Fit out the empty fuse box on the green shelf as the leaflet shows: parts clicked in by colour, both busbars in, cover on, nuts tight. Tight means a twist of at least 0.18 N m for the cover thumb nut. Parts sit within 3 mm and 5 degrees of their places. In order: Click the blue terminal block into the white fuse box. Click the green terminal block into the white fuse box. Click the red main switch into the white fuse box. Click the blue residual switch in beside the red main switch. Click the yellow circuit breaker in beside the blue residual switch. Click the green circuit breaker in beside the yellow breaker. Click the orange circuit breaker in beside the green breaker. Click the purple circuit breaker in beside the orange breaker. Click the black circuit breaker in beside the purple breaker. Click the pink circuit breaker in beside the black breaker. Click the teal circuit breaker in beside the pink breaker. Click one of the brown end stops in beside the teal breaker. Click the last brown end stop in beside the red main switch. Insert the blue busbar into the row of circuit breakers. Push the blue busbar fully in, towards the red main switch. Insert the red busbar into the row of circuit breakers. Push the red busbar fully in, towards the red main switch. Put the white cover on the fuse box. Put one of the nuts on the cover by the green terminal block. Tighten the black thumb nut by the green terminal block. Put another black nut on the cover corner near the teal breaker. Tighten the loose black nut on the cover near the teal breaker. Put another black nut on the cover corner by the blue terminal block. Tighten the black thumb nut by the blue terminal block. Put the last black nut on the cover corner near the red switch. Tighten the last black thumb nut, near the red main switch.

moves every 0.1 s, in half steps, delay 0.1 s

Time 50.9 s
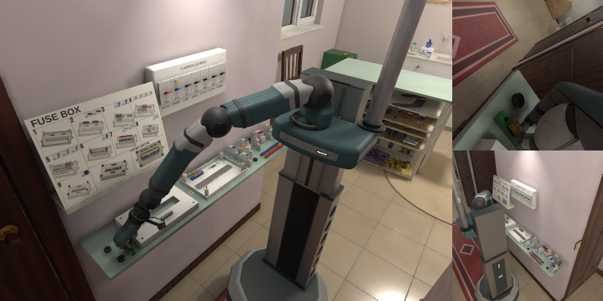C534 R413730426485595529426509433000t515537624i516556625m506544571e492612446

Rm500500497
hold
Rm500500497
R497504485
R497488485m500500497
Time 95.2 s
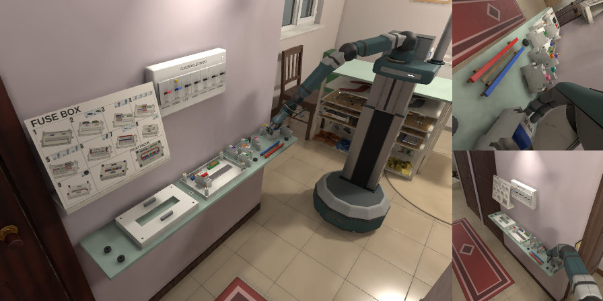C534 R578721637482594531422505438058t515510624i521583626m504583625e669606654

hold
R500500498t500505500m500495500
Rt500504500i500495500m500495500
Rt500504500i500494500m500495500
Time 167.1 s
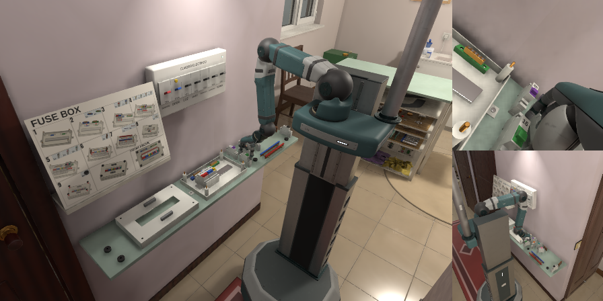C534 R532721568501600504436498576033t515513624i515580625m506544574e542583553

Rt500504500i500495500
Ri500495500
Rt500504500i500495500
Rt500503500i500497500
R477500481t501511498i501489498m500500498
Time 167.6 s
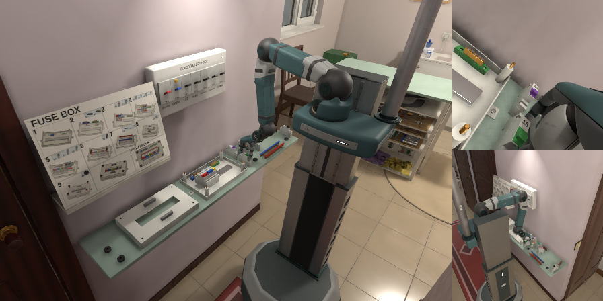C534 R531721568501600503436498576027t515517624i515575625m506544574e542582553

R477488481t501520496i502481496m500500497
R477472481t502522495i503478494m500500497
R478452479t502524495i503476494m500500497
R475436481m500500497
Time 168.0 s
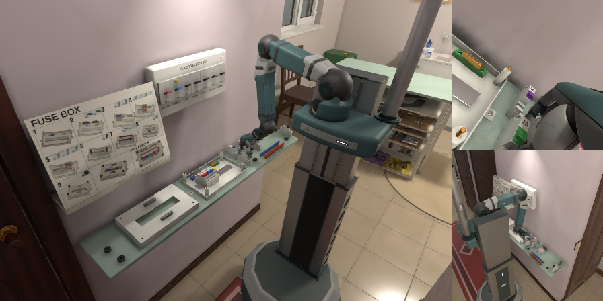C534 R531717568501600503436498576024t515519624i516573625m506544571e542579553

R465426479500498498500t502524494i502477494m500500497
R454424477500496498500m500500497
R442430474502492498500
R440442474502492498500m500500497
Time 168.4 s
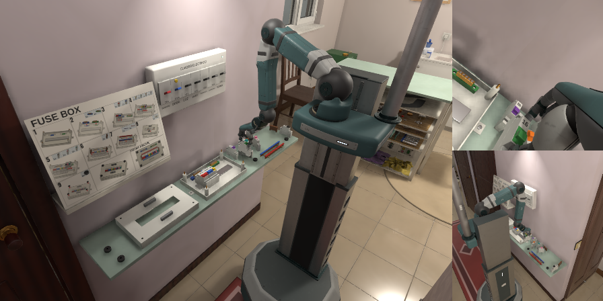C534 R528701568500600503434498575024t515519624i515573625m506544568e544564548

R452466474
R466488477500500498500m500500497
hold
hold
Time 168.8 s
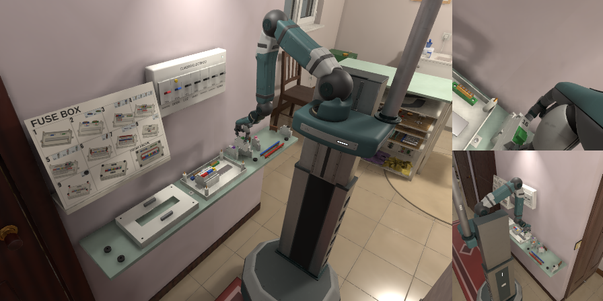C534 R524695567501600503431498572024t515519624i515573625m506544564e544555543

Rm500501499 B501500500
B509500500
B524500500
B539500500
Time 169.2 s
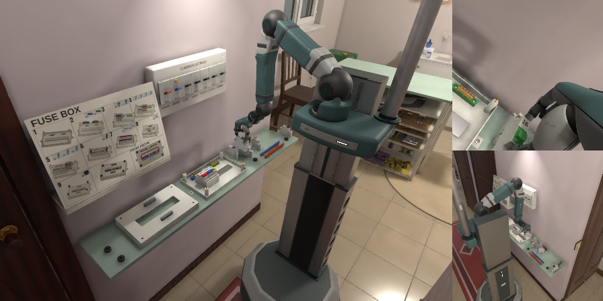C534 R523695566500600503431498572024t515519624i515573625m506545563e543555542

B549500500
B553500501
B549500501
B538500500
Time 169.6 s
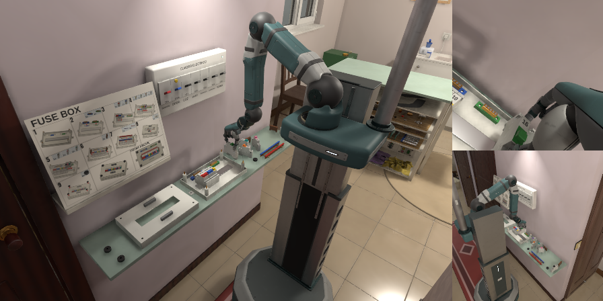C534 R509695550501600504431498572024t515519624i515573625m506545563e530555528

B527500500
hold
hold
R481502484
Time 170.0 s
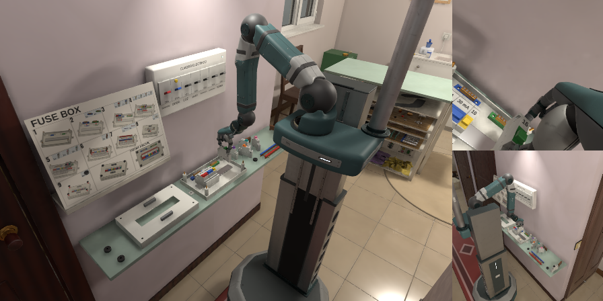C534 R503695543501600504431498572024t515519624i515573625m506545563e523555519

hold
hold
hold
hold
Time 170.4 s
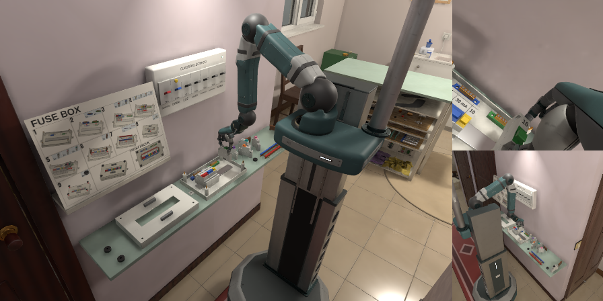C534 R503695543501600504431498572024t515519624i515573625m506545563e523555520

R463530470500498500500
R444558461500496500500
R437572455498494500500
R439568458498494500500
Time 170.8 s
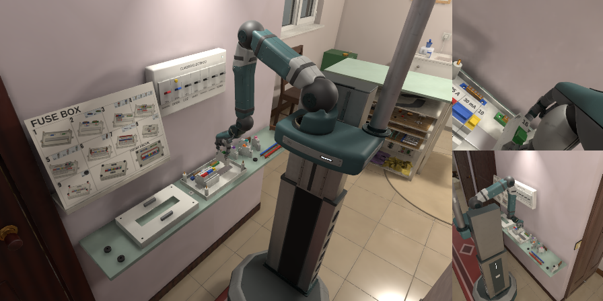C534 R499702541500600502429498570024t515520624i515573625m506545563e519561520

R447558459500496500500
R454544463500496500500
R465524469
R474508475
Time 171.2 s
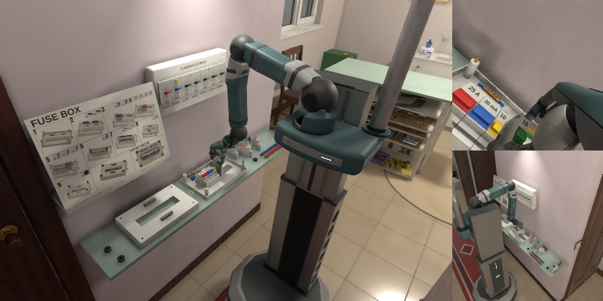C534 R493713538499600501426499567024t515520624i515573625m506545563e513573520

R478500477502502500500
R480500476
R480502476
hold
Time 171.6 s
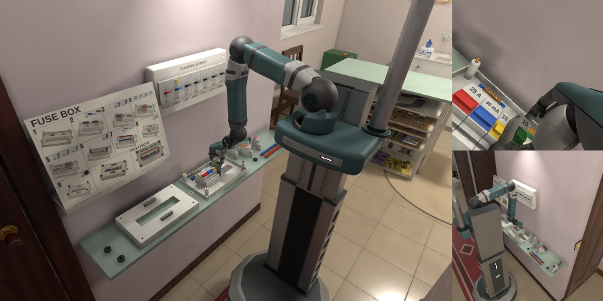C534 R493714538499600501426498567024t515520624i515573625m506545563e512574519

R476508475
R473512472502500500500
R473514472
R475514473
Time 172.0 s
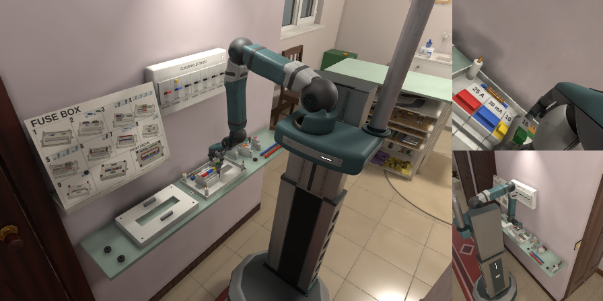C534 R492715537498600501426498567024t515520624i515573625m506545563e512576519

R478514475
R478512475
R480514476
R480516476
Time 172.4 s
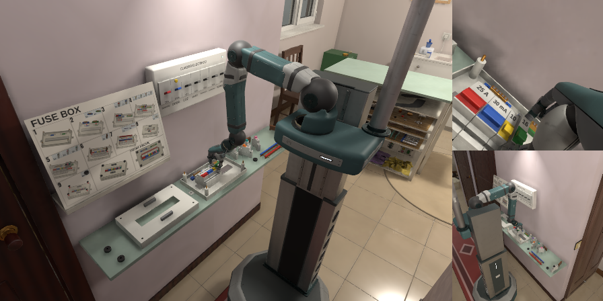C534 R491718537498600501426498567024t515520624i515573625m506545563e511578519

R480516478
R480516478
R480518478
R480522478
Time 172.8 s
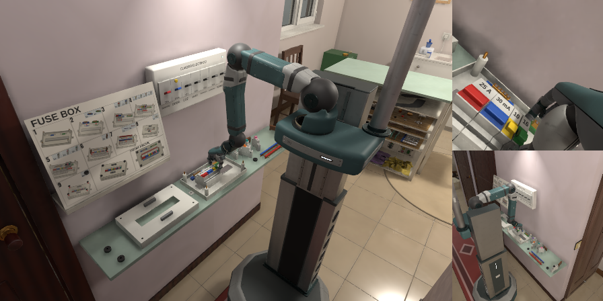C534 R491720537498600501426497567024t515519624i515573625m506545563e510581519

hold
R482518478500502498500
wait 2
R482514478
R482508478
R482504478
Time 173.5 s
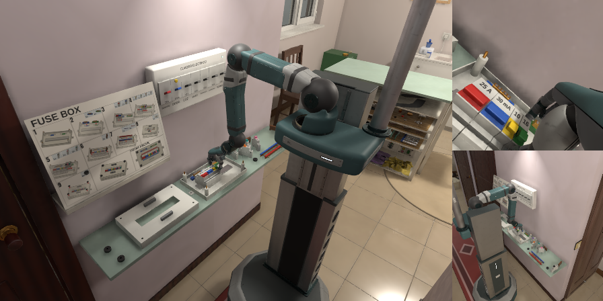C534 R491720537497600501426497567025t515519624i515572625m506545563e510581519

R482502476
R482500476
R480498478
R480498478
R482496478
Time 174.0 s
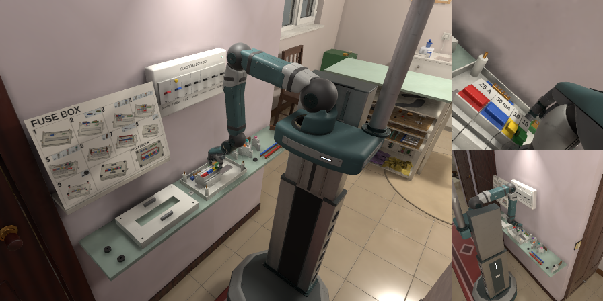C534 R491720537498600501426498567025t515519624i515573625m506545563e510580519

hold
R480494478
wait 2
R480498478t501518497i502482496
R482502478t500506499i500494499
R482502478t500499500i500501500
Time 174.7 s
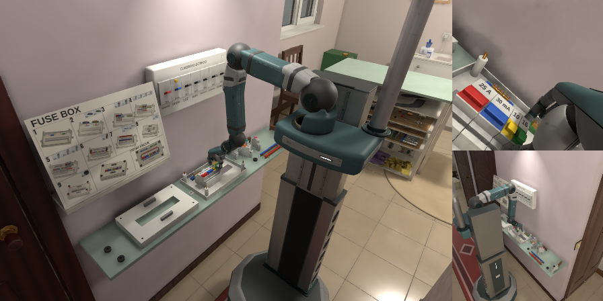C534 R491720537498600501426498567025t515519624i515573625m506545563e510580519

R480498476503500496500t500497500i500504500
R477480471503492493500t500496500i500505500
R474466468504486489500t500492500i500509500m500499505
R474474468t500494500i500506500m500498507
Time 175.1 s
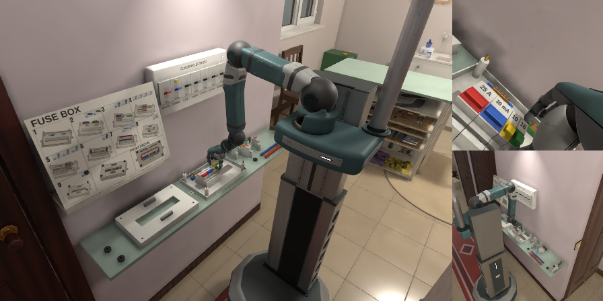C534 R490716536500600502423499564031t515515624i515578625m506545563e510578518

Rt500497500m500498507
Rm500500506
R480502478m500501504
R478500475503498496500t500495500i500506500m500501503
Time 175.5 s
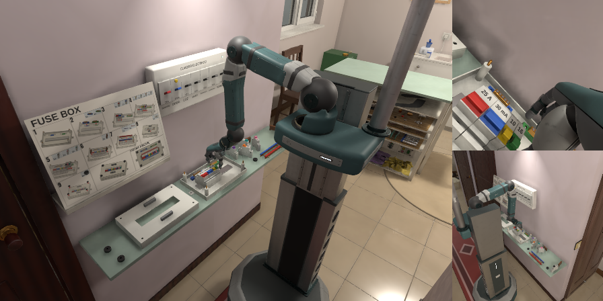C534 R490714535502600502421500561037t515510624i515583626m506543572e510574517

R468494463505480485500t500490500i500510500
R459488451509460475500
R453486446512450470500t500495500
R454488444510450469500
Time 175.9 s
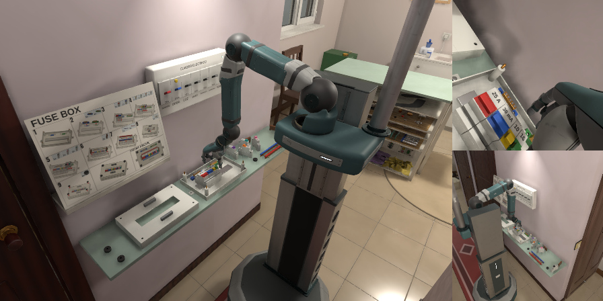C534 R487712532513599507411508545051t515502625i515592626m506544574e509571514

R456490443510450471500
R456490443509448473500
R456492443509448473500
R458492443509446473500
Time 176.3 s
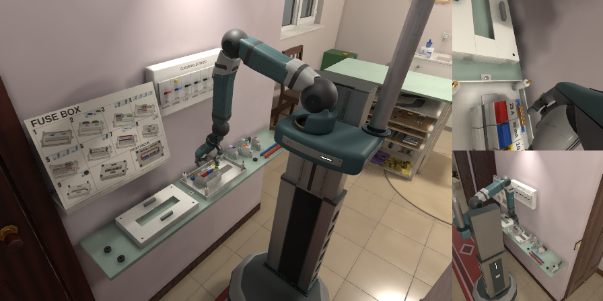C534 R482709526526594521404525509052t515501625i515593626m506544574e505566507

R462492444509446475500
R464492444508446477500
R464494446508446477500
R465494448507446477500
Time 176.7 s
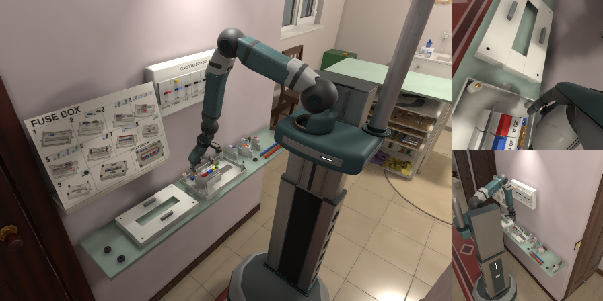C534 R477707520530588537413541472052t515501625i515593626m506544574e502564499

R467494449507446477500
R469492451506446479500
R472494456506448481500
R475494461503454482500
